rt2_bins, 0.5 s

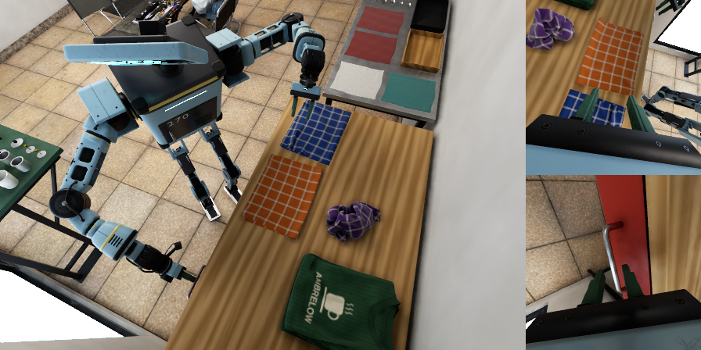R 589 -338 746, 45 30 -84, 70 47 54, 31. L 384 363 1050, 33 -47 -82, -82 -57 0, 50. Base. Camera 937 -148 1852, -44 25 -86, 56 82 -5

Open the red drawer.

0 140 137 106 128 128 128 189 128 128 128 128 128 128 139 128 128 128
